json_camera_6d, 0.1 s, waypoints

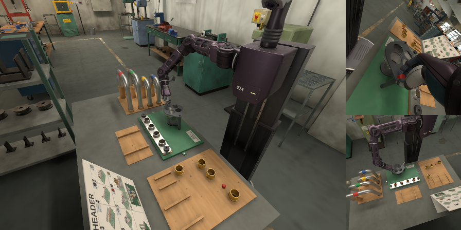R -35 -93 1132, -1 81 58, 24 57 -79, 10, tips 13 26 104, 20 48 105, 5 50 105, -8 36 47, -18 35 43. Base. Camera 741, 1 -80 -60
{"arm": {"position": [-0.035, -0.093, 1.132], "rotation": [0.971, -0.132, 0.199, 0.239, 0.566, -0.789], "gripper": 0.010, "thumb": [0.013, 0.026, 0.104], "index": [0.020, 0.048, 0.105], "middle": [0.005, 0.050, 0.105], "ring": [-0.008, 0.036, 0.047], "little": [-0.018, 0.035, 0.043]}, "base": [0.000, 0.000, 0.000]}

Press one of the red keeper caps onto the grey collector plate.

{"arm": {"position": [-0.035, -0.094, 1.132], "rotation": [0.971, -0.132, 0.198, 0.238, 0.566, -0.789], "gripper": 0.016, "thumb": [0.014, 0.022, 0.104], "index": [0.020, 0.052, 0.105], "middle": [0.005, 0.054, 0.105], "ring": [-0.008, 0.036, 0.048], "little": [-0.017, 0.033, 0.043]}, "base": [0.000, 0.000, 0.000]}
